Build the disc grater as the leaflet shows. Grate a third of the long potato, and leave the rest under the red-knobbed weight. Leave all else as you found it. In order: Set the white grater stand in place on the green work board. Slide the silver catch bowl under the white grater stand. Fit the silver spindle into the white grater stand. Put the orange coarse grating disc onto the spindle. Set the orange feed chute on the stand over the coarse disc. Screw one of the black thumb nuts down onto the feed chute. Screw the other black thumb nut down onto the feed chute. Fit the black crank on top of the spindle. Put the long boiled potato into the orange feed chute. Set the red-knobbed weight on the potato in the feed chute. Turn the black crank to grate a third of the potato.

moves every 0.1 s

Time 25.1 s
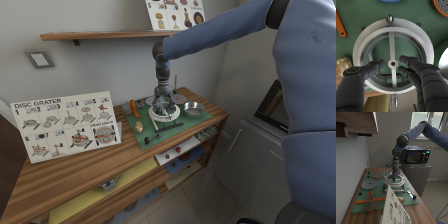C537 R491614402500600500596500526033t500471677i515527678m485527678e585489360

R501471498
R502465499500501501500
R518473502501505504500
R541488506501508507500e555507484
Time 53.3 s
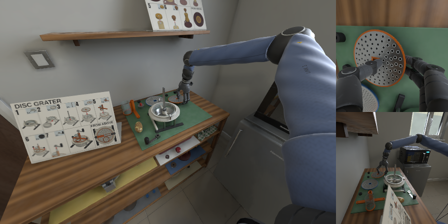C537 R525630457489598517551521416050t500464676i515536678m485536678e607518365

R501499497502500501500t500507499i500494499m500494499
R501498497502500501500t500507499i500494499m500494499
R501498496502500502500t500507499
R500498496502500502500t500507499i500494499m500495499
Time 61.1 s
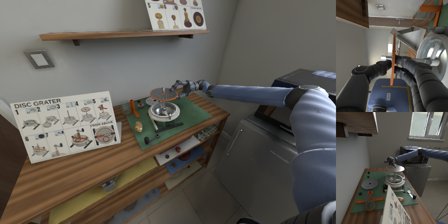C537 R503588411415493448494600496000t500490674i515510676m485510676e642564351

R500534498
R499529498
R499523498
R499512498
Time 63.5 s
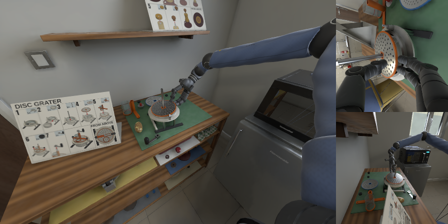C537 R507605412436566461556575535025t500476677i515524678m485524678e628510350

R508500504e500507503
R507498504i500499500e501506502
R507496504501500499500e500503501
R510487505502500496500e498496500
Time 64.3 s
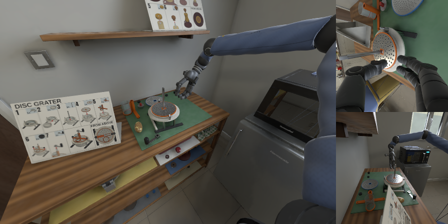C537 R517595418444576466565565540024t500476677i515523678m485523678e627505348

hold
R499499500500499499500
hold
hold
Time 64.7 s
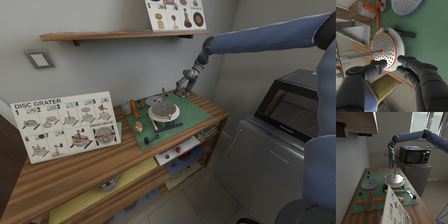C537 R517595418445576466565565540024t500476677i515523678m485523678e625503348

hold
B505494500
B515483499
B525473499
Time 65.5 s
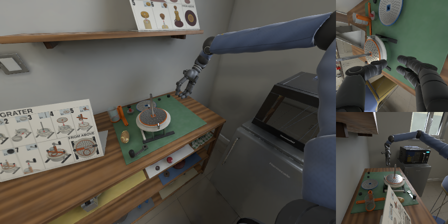C537 R517596417445576465565565540024t500476677i515523678m485523678e623503346

B509490499
hold
hold
hold
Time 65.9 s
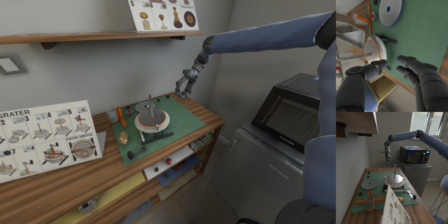C537 R517594418446577466565564541024t500476677i515523678m485523678e626503349

hold
hold
hold
hold
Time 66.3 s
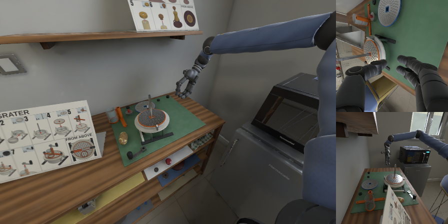C537 R517595418445576465565565540024t500476677i515523678m485523678e625503348

R499498498
hold
Re498504501
R499498499
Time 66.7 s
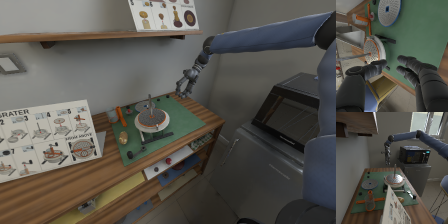C537 R517594418445576466565564540024t500476677i515523678m485523678e626503348

Re498506500
Re497507500
Re497509499
Re497509499
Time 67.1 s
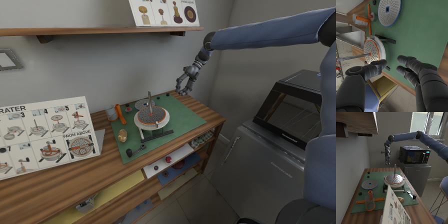C537 R517589418445577466565564540024t500476677i515523678m485523678e625500347

Re496510499
R499497498e496510498
Re495511498
Re495511498
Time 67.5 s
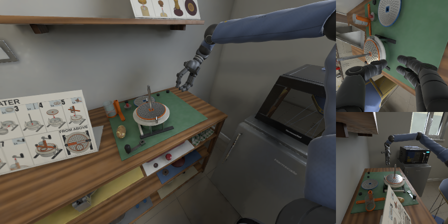C537 R517580418445577466565564540024t500476677i515523678m485523678e624495346

Re495511498
Re494511498
Re494512498
Re494512498
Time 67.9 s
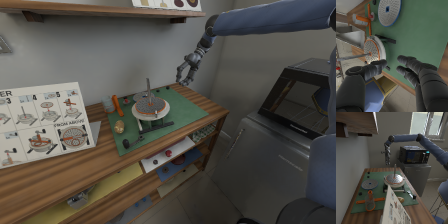C537 R517571418445577466565564540024t500476677i515523678m485523678e623491344

Re494511498
Re493510498
Re493510498
Re493510498
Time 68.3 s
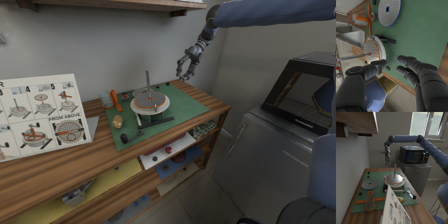C537 R517562418445577466565564540024t500476677i515523678m485523678e621486342

Re494509499
R499499498e495507500
Re495506500
R499500499e495506500
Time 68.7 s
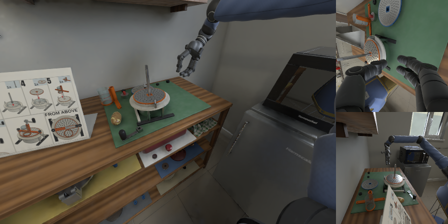C537 R517557418445577466565564540024t500476677i515523678m485523678e620483340

hold
hold
hold
hold
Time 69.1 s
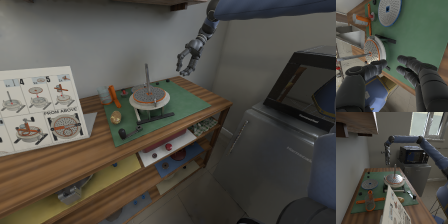C537 R517556418445576466565564540024t500476677i515523678m485523678e619483340

R489497497500501499500t500497500i500502500m500502500
R476494494501502497500t500489500i500511500m500511500
R459492491501504494500t500481500i500519500m500519500
R446491489502508491500t500475500i500525500m500525500
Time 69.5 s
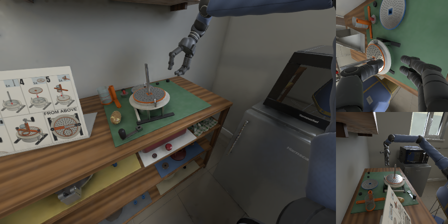C537 R504554416449580469571559537049t500463677i515535678m485535678e615482342

R438493488504513487500t500477500i500523500m500523500
R438493487506518482500
R443495486509522480500
R449497486511524480500e446475500
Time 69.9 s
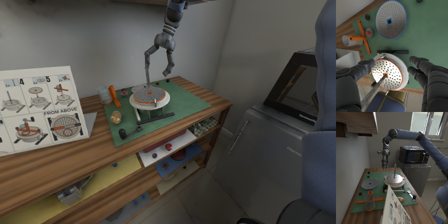C537 R479552411468594491593533518086t500444677i515554678m485554678e596472344

R453500485511524481500e441478500
R451503485511521484500e436480499
R448505485510519487500e432482497
R446506484509516490500
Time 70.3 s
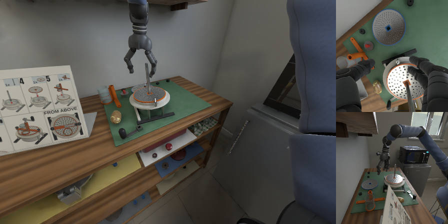C537 R458554406491599513599510490087t500444677i515554678m485554678e568462343

R443507484509514491500
R441509485509512493500
R439509486508510494500
R440509486507509495500e424504489
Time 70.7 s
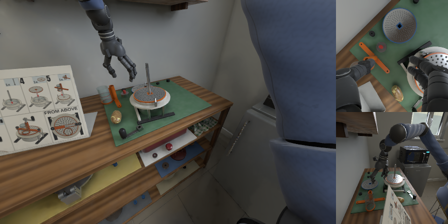C537 R432558400505597525596502474087t500444677i515554678m485554678e535460340

R439510486506508496500e425507486
R440510487506506497500e428512485
R441511487505505498500e431517484
R451509489503503499500e443514482
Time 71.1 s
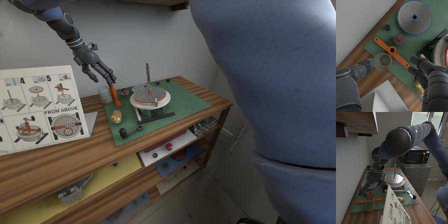C537 R407563395512594531594500465087t500444677i515554678m485554678e503464333

R465506493e459506481
R481502496501500500500e477502487
Re492502497
hold
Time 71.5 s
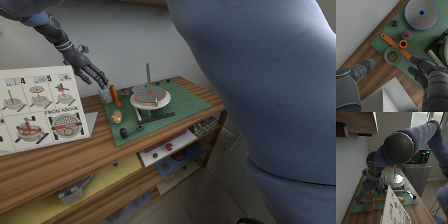C537 R400564394513594532593499464087t500444677i515554678m485554678e491466326

R501499500
R500499499
R502504500
R506511503
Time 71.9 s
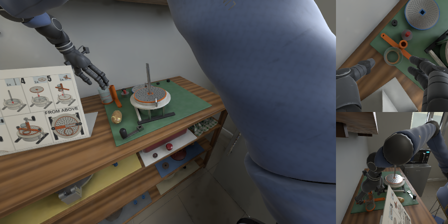C537 R400565395513594532593499464087t500444677i515554678m485554678e491466327

R507518507501500501500
R506523508t500501500i500499500m500499500
R504523507500500500500t500505500i500495500m500495500
R503520505
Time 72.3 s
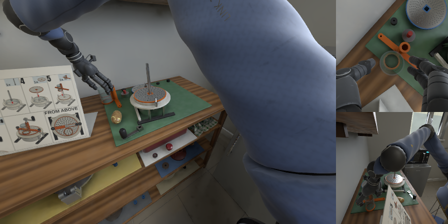C537 R402576398512594532593500464083t500446677i515552678m485552678e493470333

R501513503t500505500m500495500
Rt500504500i500497500
Rt500510499i500492499m500492499
Rt500504500i500497500m500497500
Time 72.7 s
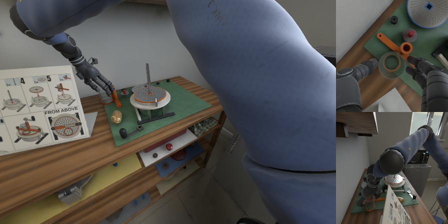C537 R403579399512594532593500464073t500452677i515548678m485548678e493472335

Rt500512499i500490499m500490499
Rt500505500i500494500m500494500
Rt500503500i500497500m500497500
Rt500509498i500493499m500493499
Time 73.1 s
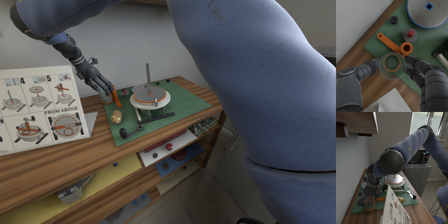C537 R403579399512594532593500464058t500460676i515540678m485540678e493472335

Rt500520495i500485497m500485497
Rt500525493i500481496m500481496
hold
Rt500524493i500481496m500480496
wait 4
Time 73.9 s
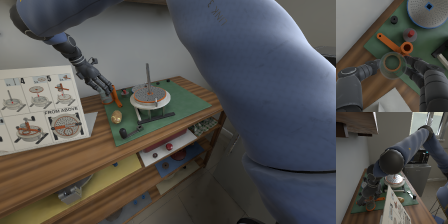C537 R403579399512594532593500464051t500464676i515537678m485537677e493472335

R501499500
R502499500
hold
hold
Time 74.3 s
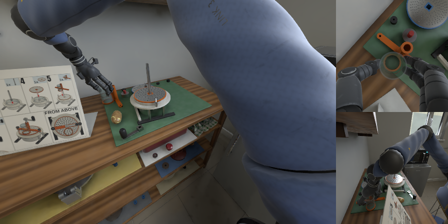C537 R403579399512594532593500464051t500464676i515537678m485537677e494472335

R500497499
R500489499
R501480498
R507474495
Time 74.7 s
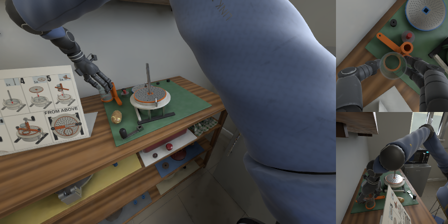C537 R403575399512594532593500464051t500464676i515537678m485537678e494470333

R514472492500503501500
R525471487499512505500e526478493
R533470482498521509500e537472491
R537465480497530511500e542472490
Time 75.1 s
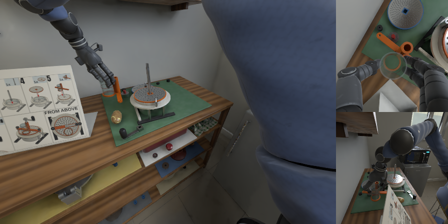C537 R415561393510595528582508444051t500464676i515537678m485537678e507459330

R537462480496536513500e543474489
R533461482495539512500e540479491
R528462485494540511500e533482490
R523463489493540510500e528487493
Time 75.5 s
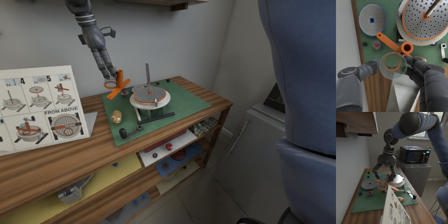C537 R429544386504598517534515407050t500464676i515537678m485537678e525449325

R520464491492540509500e523490492
R518466493492541508500e517491491
R516466495492541507500e513492492
R515468497491540505500e509492491
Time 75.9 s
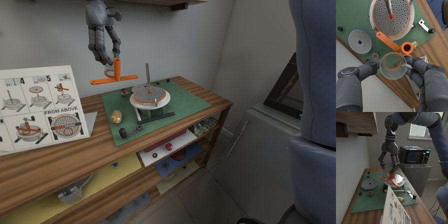C537 R437529383499600505471504404050t500464676i515537678m485537678e535444321

R515470499491540504500e507494493
R516472500491540503500e506495493
R518474501490540502500e504494491
R520475501489540501500e503493490
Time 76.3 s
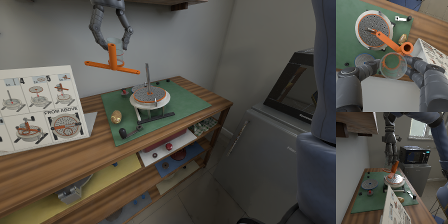C537 R444519383494600494425491434050t500464676i515537678m485537678e540441317

R522478502489540499500e504494492
R526482502488539498500e507495493
R530484502488539497500e511497494
R536488502487539496500e515497496
